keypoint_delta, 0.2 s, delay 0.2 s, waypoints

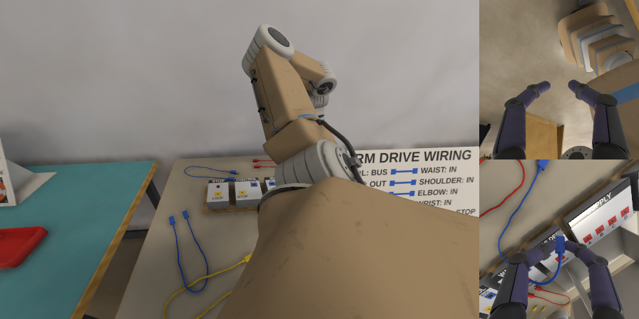R 300 392 506, 22 97 -13, 83 -26 -50, 9, tips 0 -11 145, 0 14 146. L -284 262 -244, 19 97 -12, 67 -4 74, 28, tips 0 23 146, 0 -22 147. Base. Head -65 38. Camera 1346, 0 62 79, 100 0 0

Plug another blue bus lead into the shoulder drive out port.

R514497498476481419468491447t500530480i500455466 L499500500504500504498500497t500501500i500500500 B500500500
